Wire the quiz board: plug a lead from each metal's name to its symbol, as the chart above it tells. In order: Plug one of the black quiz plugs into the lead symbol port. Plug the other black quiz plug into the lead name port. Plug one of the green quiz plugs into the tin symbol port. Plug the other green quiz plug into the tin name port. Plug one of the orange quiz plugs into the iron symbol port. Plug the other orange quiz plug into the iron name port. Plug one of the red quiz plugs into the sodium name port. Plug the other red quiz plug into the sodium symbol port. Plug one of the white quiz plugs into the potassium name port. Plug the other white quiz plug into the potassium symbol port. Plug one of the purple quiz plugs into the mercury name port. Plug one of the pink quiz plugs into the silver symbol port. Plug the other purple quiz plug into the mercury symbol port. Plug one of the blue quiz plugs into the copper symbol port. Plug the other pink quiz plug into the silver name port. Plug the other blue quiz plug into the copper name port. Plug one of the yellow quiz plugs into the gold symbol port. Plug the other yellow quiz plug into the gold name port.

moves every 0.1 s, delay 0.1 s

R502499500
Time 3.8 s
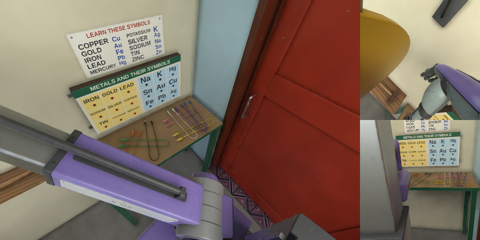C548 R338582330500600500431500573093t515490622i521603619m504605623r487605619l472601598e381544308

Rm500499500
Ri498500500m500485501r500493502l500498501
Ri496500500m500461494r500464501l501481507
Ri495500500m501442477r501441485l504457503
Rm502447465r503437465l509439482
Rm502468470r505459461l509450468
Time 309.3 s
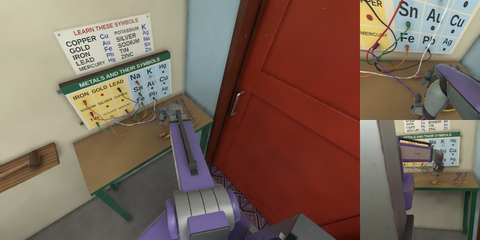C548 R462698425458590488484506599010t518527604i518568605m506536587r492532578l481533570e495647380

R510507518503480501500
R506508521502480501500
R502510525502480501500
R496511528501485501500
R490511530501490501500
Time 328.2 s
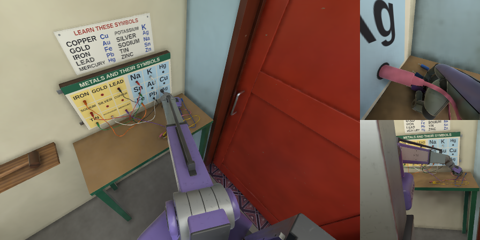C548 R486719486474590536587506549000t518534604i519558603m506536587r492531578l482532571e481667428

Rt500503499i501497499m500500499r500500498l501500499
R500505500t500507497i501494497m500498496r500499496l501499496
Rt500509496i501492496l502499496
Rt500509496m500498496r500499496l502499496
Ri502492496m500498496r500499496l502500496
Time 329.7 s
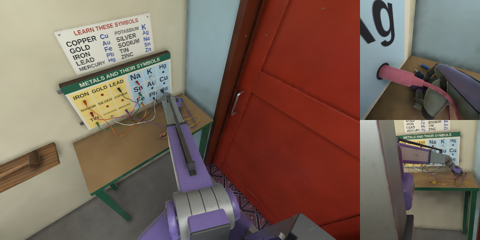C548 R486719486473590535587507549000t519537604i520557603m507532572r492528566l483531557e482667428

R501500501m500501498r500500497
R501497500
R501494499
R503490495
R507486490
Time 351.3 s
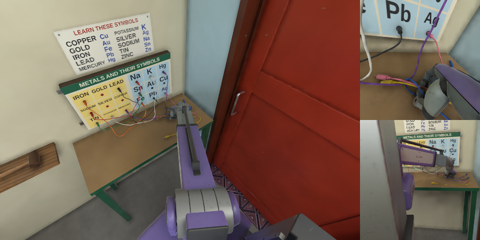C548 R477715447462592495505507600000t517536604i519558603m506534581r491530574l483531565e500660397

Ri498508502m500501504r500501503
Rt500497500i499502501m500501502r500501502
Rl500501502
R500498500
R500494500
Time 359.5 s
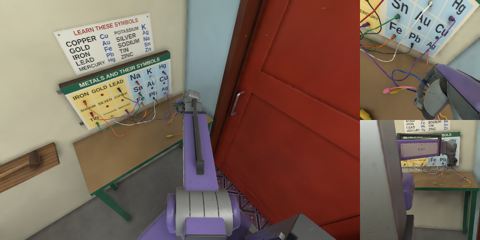C548 R491685429488599491469505595000t518539604i520552603m507532570r492529564l483531556e509632383

R496498498
R499499499500500500500
hold
hold
R501504500500497500500
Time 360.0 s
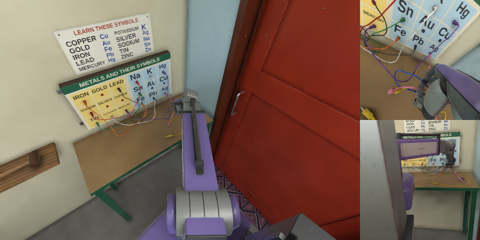C548 R490685428489599490468506594000t518539604i520552603m507532570r492529564l483531556e508632383

R502508500500494500500
R502514501500490500500
R501517502500487500500
R499517506500487500500
R496515510500489500500
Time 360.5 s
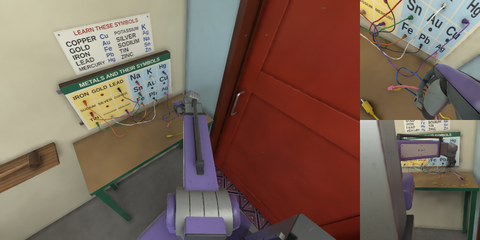C548 R490691429491599488453506588000t518539603i520552603m507532570r492529564l483531556e511637387

R493511515500492500500
R492509516500496501500
R497510514499501502500
R503513510499505503500
R509515505499507503500
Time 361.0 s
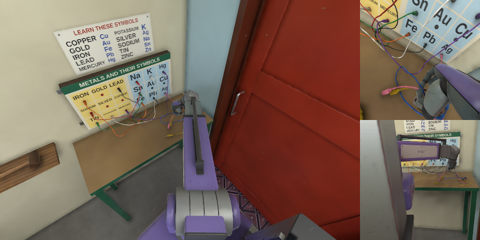C548 R488697436489599487449506586000t518539603i520552603m507532570r492529564l483531556e511642396

R512515500499507503500
R514515496499506502500
R515515495499506502500
R516514496499506502500
R516515496499506502500
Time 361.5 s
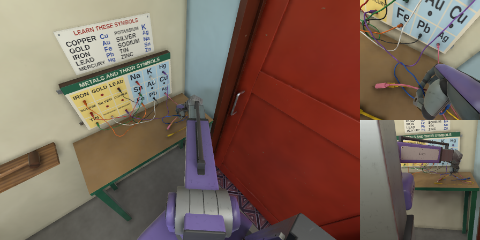C548 R495705435483598486458505591000t518539603i520552603m507532570r492529564l483531556e516649393

R515514496499505502500
R515515496499506502500
R515515497499506502500
R514514498499506501500
R513512498500506501500
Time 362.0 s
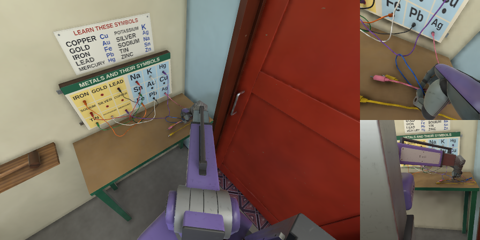C548 R502712433479597487467506594000t518539603i520552603m507532570r492529564l483531556e522656391

R510510498500505501500
R506506499500503501500t500505497i501497496m500500503r500500502l500500502
Rt499494501i499510501m500502511r500499505l500500508
Rt498484501i497519503m500502510r499501509l500500509
Rt498483502i497521503l500501511
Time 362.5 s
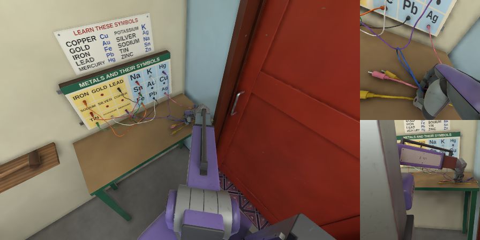C548 R504715433477596488471505596000t517534604i519560603m507533578r492528570l483531562e524658390

Rt499489501i498514502m499501503r499502505
Rt500495500i499505500m499501503r500501503l500501506
Rm499502506r500501503
R500497499r500501502
R500487499m500501503
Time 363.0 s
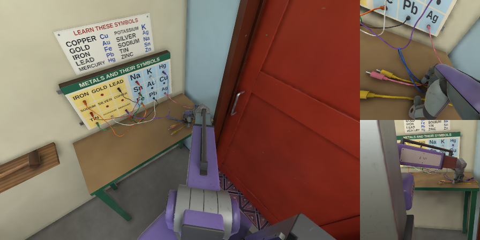C548 R504715433477596488471505596017t517522605i517574605m506535585r491531578l482532570e524658390

R499476498t500502499i500498500m500501502
R497468491500500503500t501505499i501495500
R496469484500500506500
R497478486t501504500i501495500
R498490493t500500499i500498499m500500499r500500499
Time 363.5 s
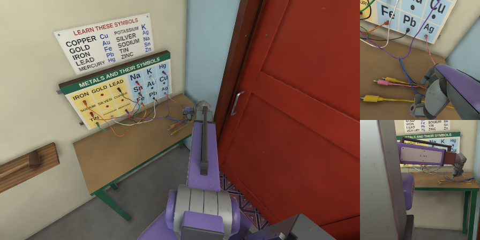C548 R503703429472595488471504596011t517527604i518569605m506536587r491531578l482532570e525649385

Rt500503499i500495498m500499497r500499497l501500498
Rt500499500i500499500m500501500r500500499l500500501
Ri500498500m500500501l500500501
Rt500499501i500502501m500501502
R501494500t500501501i500501501
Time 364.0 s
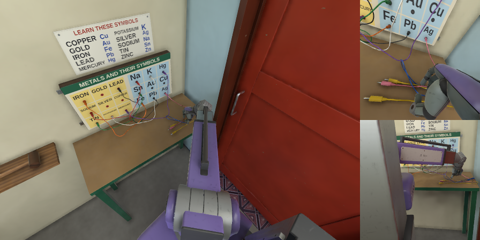C548 R503702428472595488471504596009t518527604i518567605m506536586r491531578l482532570e525649385

R501487500500501500500
R502483501500505500500t500501500
R503483502500510500500
R505486502500515500500
R506488503501518499500
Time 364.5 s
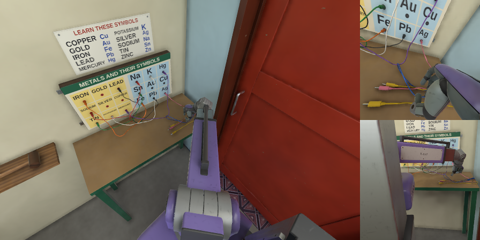C548 R504696429470595491482504598009t517528604i518568606m506536587r491531578l482532570e524643383

R506491503501520499500
R506492504501520499500
R507493504500520499500
R508494505500520499500
R508496505500521499500
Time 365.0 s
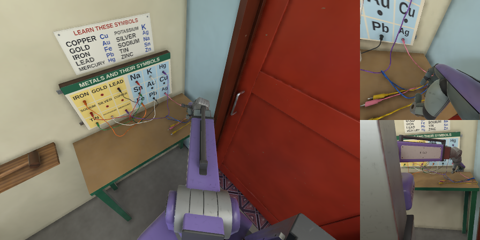C548 R507692432470595501515504599009t517528604i518568606m506536587r491531578l482532570e519640379

R508497505500521499500
R508498505500520498500
R509499506500520498500
R509499506500521498500
R509500506500521499500
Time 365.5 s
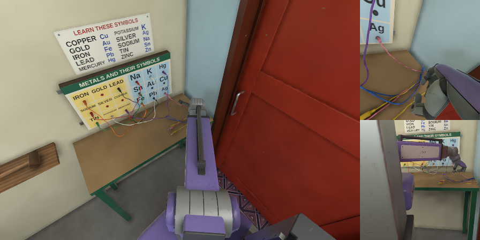C548 R512691435474596510548503588009t517528604i518568606m506536587r491531578l482532570e513639379

R508501505500520499500
R509502505500520499500
R508502506500521498500
R508503506499521498500
R507503505499521499500
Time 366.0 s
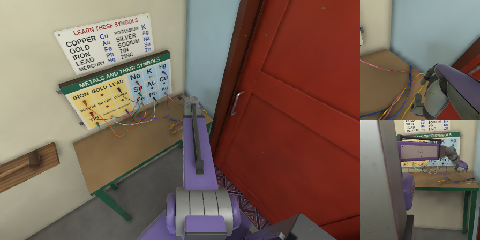C548 R516692438481596518574503567009t517528604i518568606m506536587r491531578l482532570e508640383

R507504505499521499500
R507505504499520499500
R506506504499520499500
R504506503499519499500
R504506503499517499500
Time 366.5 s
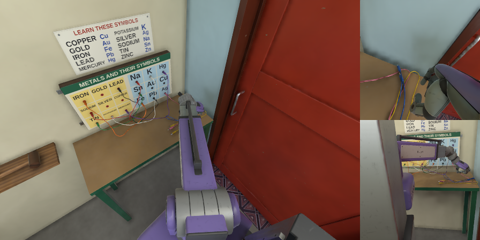C548 R520695440488597522592503538009t517528604i518568606m506536587r491531578l482532570e502642390

R504509503500512499500
R503511502500508500500
R502510501500504500500
hold
hold
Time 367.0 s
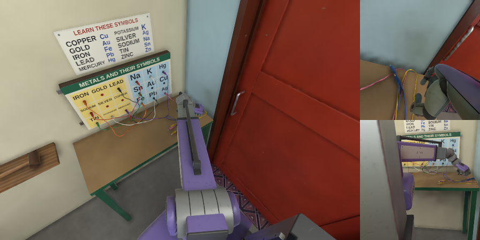C548 R521699441492597523596502526009t517528604i518568606m506536587r491531578l482532570e501646394

hold
R499501509502506500500
R498503519504512501500
R498504526505516501500
R498504526505517501500
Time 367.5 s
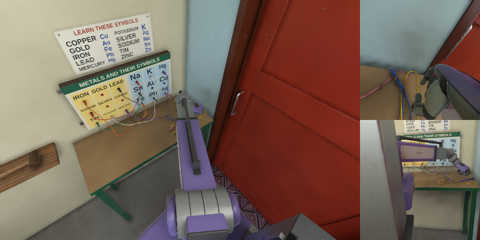C548 R521700447494596528599502514009t517528604i518568606m506536587r491531578l482532570e499647401

R499504526505517501500
R498505526506517501500
R498505526506516501500
R498504526505516500500
R498504526505516500500
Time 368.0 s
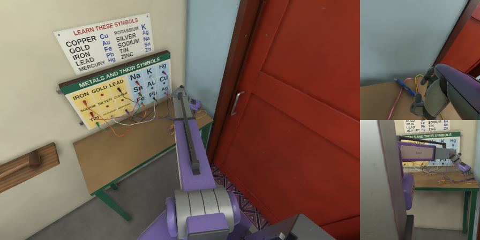C548 R520703460502593537599503487009t517528604i518568606m506536587r491531578l482532570e494651417

R498504526505517501500
R499504526506517501500
R499504524505515501500
R499502516504510500500
hold
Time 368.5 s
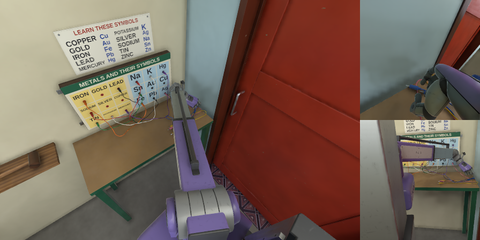C549 R520705472511590542593506463009t517528604i518568606m506536587r491531578l482532570e490654433

hold
R501499499
hold
hold
R506503502500499501500t500501500i500499500
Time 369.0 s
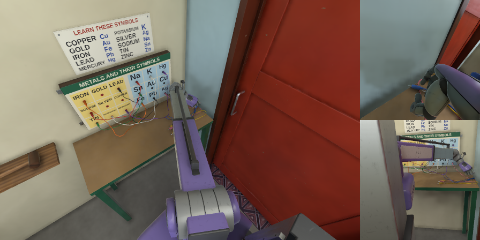C549 R520705472511590543592506462009t517528604i518568606m506536587r491531578l482532570e490654434

R513507506500498501500
R517509508500497501500
R517510508500497500500
R512511504500498500500
R507514500
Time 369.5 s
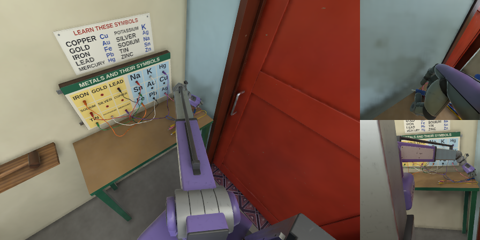C549 R527709475509590543594507466008t518529604i518567606m506536587r491531578l482532570e497658436

R503514498
R501513499
R500510500
R500508499
R500504499
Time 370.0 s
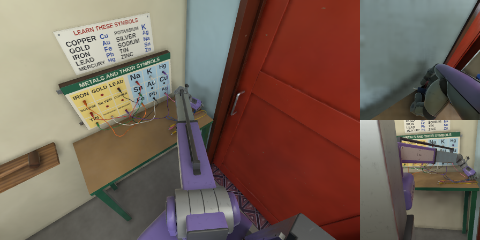C549 R528715475509590543594507466008t518529604i518567606m506536586r491531578l482532570e497663436

R500502499
Rl501501501
Rt500503500i500496499
Rt500504500i500495499
Rt500504500
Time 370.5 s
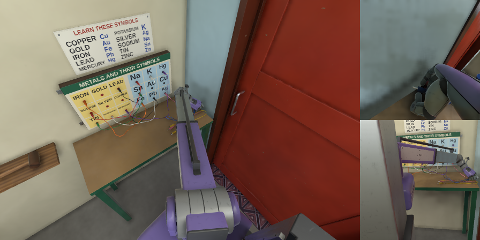C548 R528716475509590543594507466004t518531604i518564605m506536585r491532578l482532571e497664436

Rt500503500i501495499
Rt500502500i501495499
Rt500502500
Rt500503500i501496499
Rt500500499i500499499
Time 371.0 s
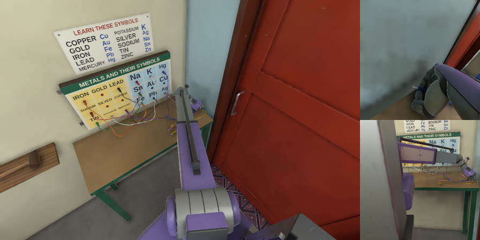C548 R528716475509590543594507466000t517534605i519558604m506536585r491532578l482532571e497664436

Rt501504497i501496497m500499498r500499497l501500497
Rt501507495i501493495m500498496r500499496l501499496
Rm500498496l502499496
Rt500507497i501493497m500498496r500499496l502499496
Rt500505498i501494498m500499496r500499496l502500496
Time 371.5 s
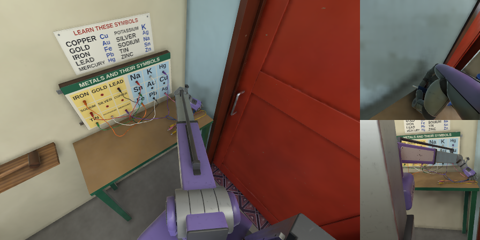C548 R528716475509590543594507466000t518536603i519557603m506534581r492531575l483531566e497664436

Rm500499496r500499496l501499496
Rt500503498i501495498m500499496r500499496l501499496
Rt500502498i501496498m500499496r500499496l500499496
R499495499500499500500m500499496r500499496
R497491500500497500500r500499496l500501499
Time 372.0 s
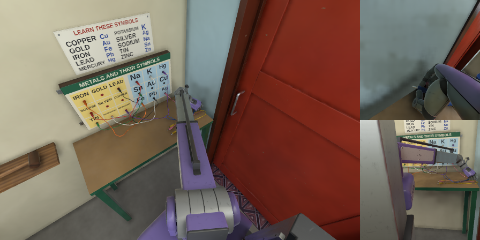C549 R527716475509590543594507466000t518536604i519558604m506532575r492529569l483530560e497664436

R494487502501494500500m500500498r500500496l500501499
R490485504501491500500
R486488506500489500500
R483492508500488500500
R481498509500488500500
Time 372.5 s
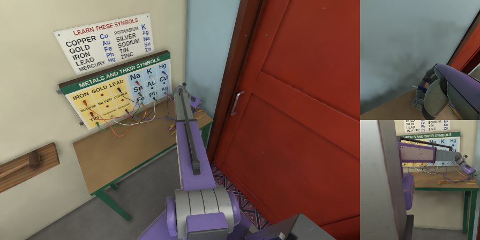C548 R522711478502590544598507480000t518536604i519558604m507532573r492529566l483531558e495659434

R481502508501489500500
R482508507501489500500
R485511505500490501500
R490513504500492501500
R494512502t500502499i500496498
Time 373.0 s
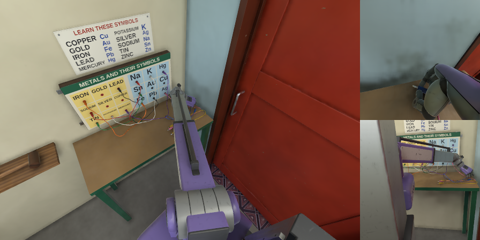C549 R514715481495590544600508497000t518536604i519558604m507532573r492529566l483531558e491663433

R497507501500498500500t500501499i500499499r500500499
R499502500t500499500i500501500r499500500
Rr499500500
Rt500498500i500501501r500500499
Ri500501501r501500500
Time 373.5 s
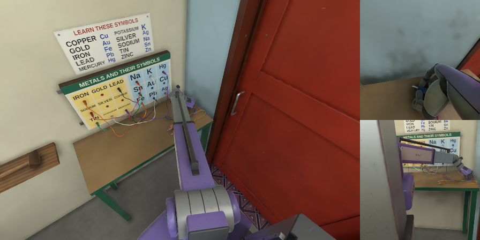C548 R513716482494590543600507499000t518535604i519559604m507532573r491529567l483531558e491664433

Rt500496501i500504501
Rt499493500i499509502m500501504r500500503l500500502
Rt499492500i498510502m500502508r499501507l500499505
Rt499493500i498510502m500502509l499501508
Rt500499500i497509503m500503508r499502506l500501505
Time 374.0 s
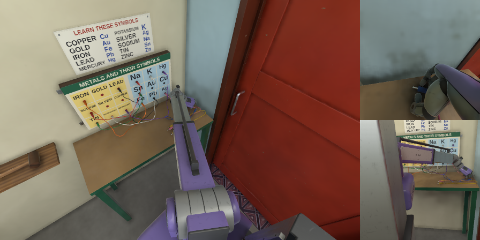C548 R513716482494590543600507499008t517526604i519564603m507534579r492529572l483530563e491664433

Rt500503500m500501503r500502504l500501506
R501499499t500502500i497507503m500501505r500501503l500501506
R501492499i498507503m500501503r500501503l500500504
R502483497500501500500l500501502
R503480484500505499500i499502501m500501502l500501502
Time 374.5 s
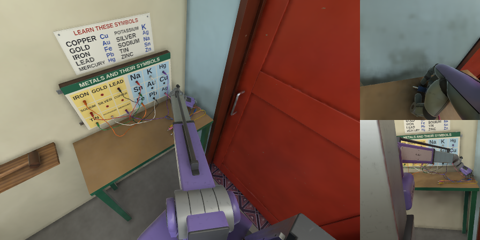C548 R513714481494590543600507498011t517528604i517572606m507536586r491531578l482531569e491662432

R504483468499509498500i500496499
R505486457498511498500i501495499
R505487456498512498500
R505487456498512498500
R504488459498512497500
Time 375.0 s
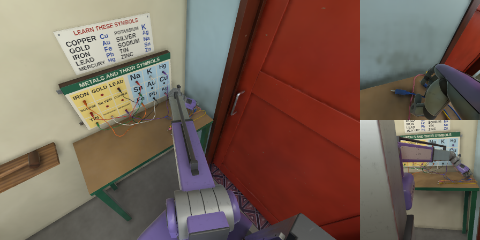C548 R515707463504591542598504482010t517527604i518568606m507536587r491532579l482532570e489656420

R503491472498508498500
hold
R501499498
hold
hold
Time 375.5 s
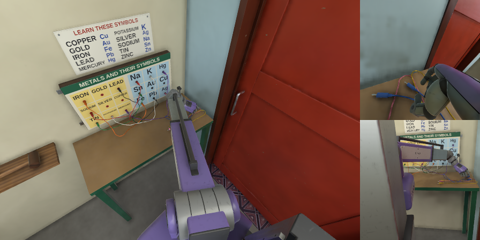C548 R516705456508591540597502475010t517527604i518568606m507536587r491532579l482532570e488654416

R506506505501504501500i500498499
R512512511503507502500t500500499
R516516516504509503500t501503498i501495498m500499497r500499497l501500499
R514515515504508502500t500501500i500499500m499500500r500500499l500500501
R509515509t500503499i500497499m500500499r500499499l500500499
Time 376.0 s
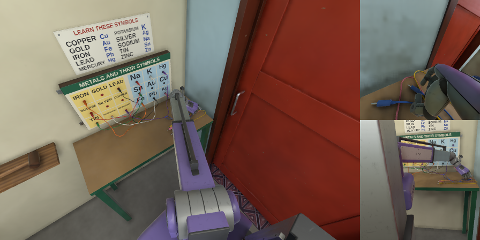C548 R521710462510590542594506465006t518529603i518564604m506536585r491531578l482532570e492659422

R505515503501502500500t500500501i500502501m500501501l500500501
R501514499
R500513499i500502501
R500511499
R500509500
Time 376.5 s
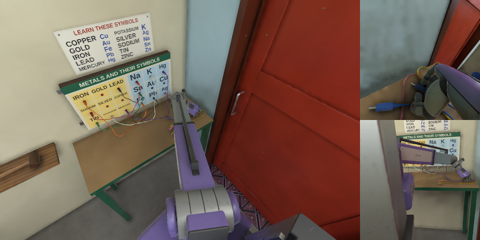C548 R523716462511590543593506464007t518529604i519565604m507537586r491531578l482532570e492664424

R499508500t500502500i499500501
Rt500505500i499497502
Ri499502502
Rt500505500
hold
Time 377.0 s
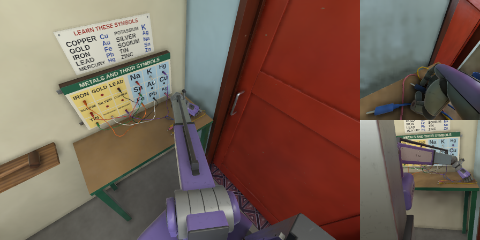C548 R525719467511590543593506464003t518533604i519564603m507537586r491531578l482532570e495667428

hold
Rt499503500i499503503
hold
Rt499503500
hold
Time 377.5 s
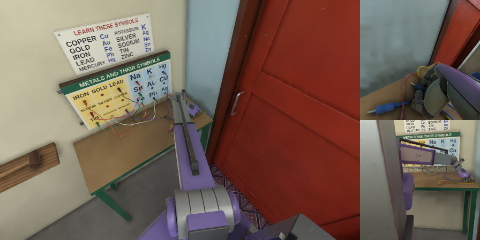C548 R525719467511590543593506464000t518535604i519565603m507537586r491531578l482532570e495667428

hold
Rt499502500
hold
Rt499500500
Rt499500499i499499502m500499499r500500499l501500500
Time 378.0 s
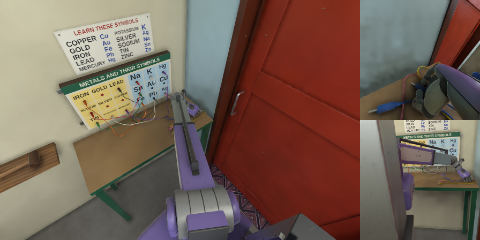C548 R525719467511590543593506464000t518537604i519565603m507537586r491531578l482532570e495667428

Rt500504497i500496500m500498496r500499496l501500497
Rt500507496i500493499l502499496
Rm500498496r500499496
Rm500498496r500499496l502500496
Rt500505498i500495500m500498496r500499496l501499496
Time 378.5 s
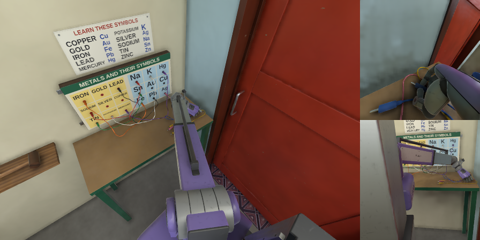C548 R526719466511590543593506464000t518540601i519562601m507534582r492530574l483531566e495667428

Rm500499496r500499496
Rt500505498m500499496r500499496l501499496
R498504500i501494500m500499496r500499496
R498501500t501506497i501494499m500499496r500499496l501500497
R498498500m500499496r500499496
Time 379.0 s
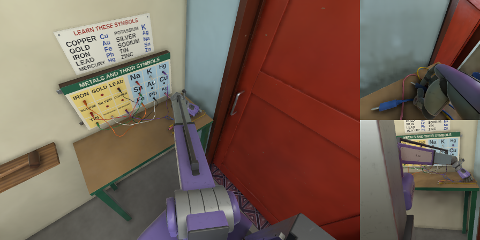C548 R526719466511590543593506464000t518540602i519562602m507532576r492528569l484530560e495667428

R498495501500500501500
R499491501i501493498m500500497r500500496l500501499
R500487500t500505498i500494498m500500497
R500488499t500503499i500497499l500501499
R500492499t500502499i500498499m500501499r500501498
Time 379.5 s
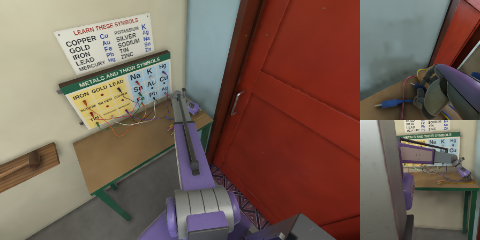C549 R522713462510590543593507464000t518540603i518562604m507532571r492528566l483531557e493661424

Rl500500501
Rm500501501
Rm500500502l501500502
hold
R502497497
